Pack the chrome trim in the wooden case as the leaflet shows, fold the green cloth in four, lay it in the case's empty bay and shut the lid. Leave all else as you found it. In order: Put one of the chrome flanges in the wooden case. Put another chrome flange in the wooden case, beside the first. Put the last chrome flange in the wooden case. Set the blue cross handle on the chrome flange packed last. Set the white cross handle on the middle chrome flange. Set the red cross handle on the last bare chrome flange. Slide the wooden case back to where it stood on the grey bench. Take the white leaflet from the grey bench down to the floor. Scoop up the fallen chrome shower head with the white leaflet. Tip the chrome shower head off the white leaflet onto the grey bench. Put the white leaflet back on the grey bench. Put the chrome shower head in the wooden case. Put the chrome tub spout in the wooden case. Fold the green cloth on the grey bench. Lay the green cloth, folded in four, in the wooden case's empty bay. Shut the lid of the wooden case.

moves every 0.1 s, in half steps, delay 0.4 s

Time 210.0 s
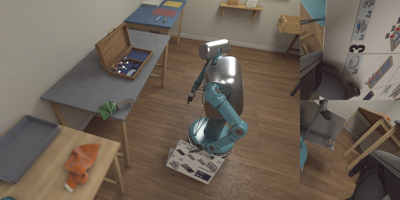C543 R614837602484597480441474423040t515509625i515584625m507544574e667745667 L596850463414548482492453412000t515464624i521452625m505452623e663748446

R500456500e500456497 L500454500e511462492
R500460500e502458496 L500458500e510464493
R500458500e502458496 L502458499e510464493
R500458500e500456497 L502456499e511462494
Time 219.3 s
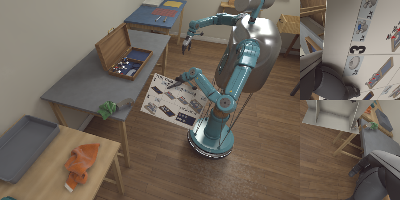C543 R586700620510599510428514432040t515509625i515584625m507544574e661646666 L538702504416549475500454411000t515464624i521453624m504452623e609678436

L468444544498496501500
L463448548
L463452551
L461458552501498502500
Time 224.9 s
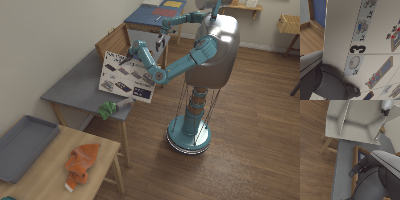C543 R530700630510599510428514432040t515509625i515584625m507544574e604646676 L450687547423555469501453412000t515464625i521453624m505453623e523670487

L482510503498500491500
L484510502498500491500
L487508502498500494500
L491506502499500496500
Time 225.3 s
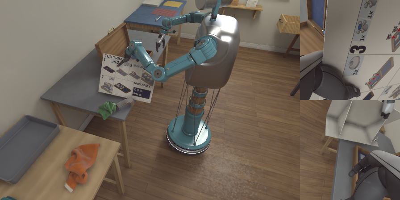C543 R530700630510599509428514432040t515509625i515584625m507544574e604646676 L446690547427560468498452412000t515464625i521453624m505453623e521668490

L491506502499502496500
L493506500499502496500
L493506500499500496500
L491504502
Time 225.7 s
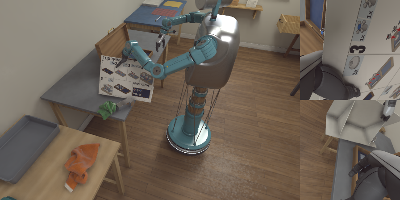C543 R530700630510599509428514432040t515509625i515584625m507544574e604646676 L443693548430564468495451413000t515464625i521453624m505452623e520665494

L492504503500500497500
L494504502500500497500
L496504501500500497500
L496502501500500497500
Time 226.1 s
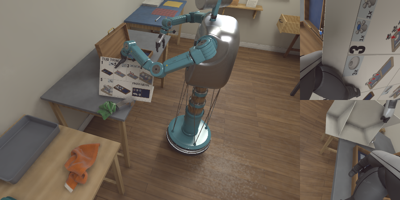C543 R530700630510599509428514432040t515509625i515584625m507544574e604646676 L442695548432566468493450413000t515464625i521453624m505452623e519664496

hold
hold
hold
hold
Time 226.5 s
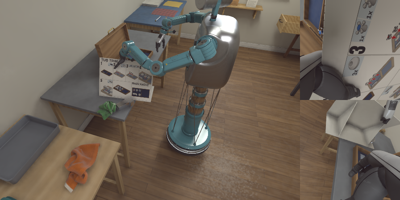C543 R530700630510599509428514432040t515509625i515584625m507544574e604646676 L440696548434567468492451413000t515465625i521454624m505452623e518662497

hold
L502500499t502479492i498514493m500507495
Lt501500500i500501500m500501500
Lt500501500i500499500m500499500
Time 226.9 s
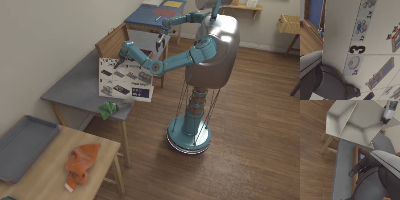C543 R530700630510599509428514432040t515509625i515584625m507544574e604646676 L440696548434568468492451413000t515465625i521454624m505452623e518662497

Lt500501500i500499500m500499500
Lt500501499i500498499m500498499
Lt500502499i500498499m500498499
Lt500507499i500487500m500489500
Lt500510500i500481501m500484502
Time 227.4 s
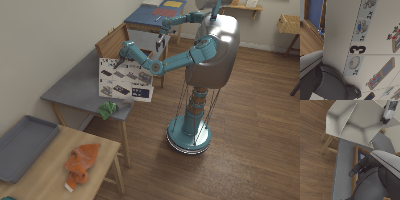C543 R530700630510599509428514432040t515509625i515584625m507544574e604646676 L440696548434568468492451413001t515467625i521451625m505450624e518662497

Li500483501m500485502
Lt500503500m499491501
hold
hold
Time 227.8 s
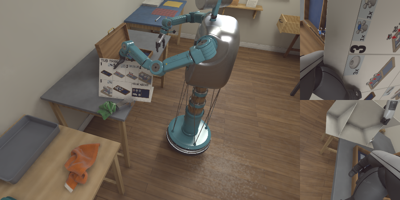C543 R530700630510599509428514432040t515509625i515584625m507544574e604646676 L440696548434568468492451413018t515473624i521440625m505440624e518662497

Lm500499500
hold
hold
hold
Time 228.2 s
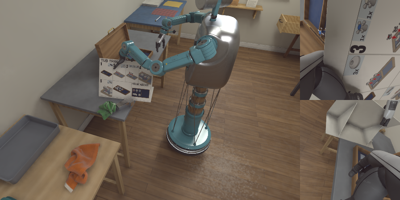C543 R530700630510599509428514432040t515509625i515584625m507544574e604646676 L440696548434568468492451413030t515476624i521431625m504431625e518662497

hold
hold
L507494502498498494500
L516486505499498488500
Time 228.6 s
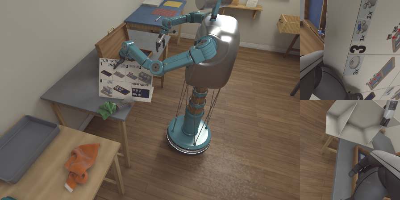C543 R530700630510599509428514432040t515509625i515584625m507544574e604646676 L440696548434568468492451413030t515476624i521430625m504431625e518662497

L528478507500496480500
L533476507499494476500
L536474508499494473500
L536478505501492472500
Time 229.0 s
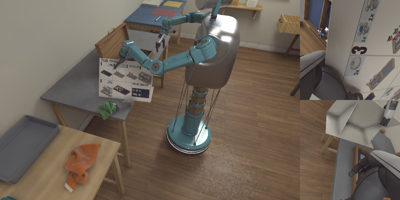C543 R530700630510599509428514432040t515509625i515584625m507544574e604646676 L442695549437570467491451414030t515476624i521430625m504431625e518661498

L532482503504490469500
L528486501509488468500
L524488499513488468500
L523492498513488468500
